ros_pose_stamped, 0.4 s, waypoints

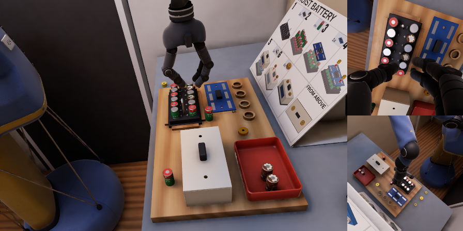R 579 -517 142, 0 0 -100, 96 -29 0, 24, tips 0 -24 176, 15 23 178, -15 22 178. Base. Camera 287 -1038 515, 30 71 -64, 86 -50 -15
pose: {position: {x: 0.5795, y: -0.5165, z: 0.1419}, orientation: {x: -0.804, y: -0.594, z: 0.001, w: 0.001}}
gripper: {position: 0.0238}
thumb: {thumb_x: 0.0000, thumb_y: -0.0238, thumb_z: 0.1763}
index: {index_x: 0.0152, index_y: 0.0229, index_z: 0.1784}
middle: {middle_x: -0.0152, middle_y: 0.0221, middle_z: 0.1779}
base: {forward: 0.0000, left: 0.0000, turn_left: 0.000}

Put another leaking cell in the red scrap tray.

pose: {position: {x: 0.5792, y: -0.5173, z: 0.0826}, orientation: {x: -0.807, y: -0.590, z: -0.002, w: -0.001}}
thumb: {thumb_x: 0.0000, thumb_y: -0.0235, thumb_z: 0.1763}
index: {index_x: 0.0152, index_y: 0.0227, index_z: 0.1784}
middle: {middle_x: -0.0152, middle_y: 0.0224, middle_z: 0.1780}
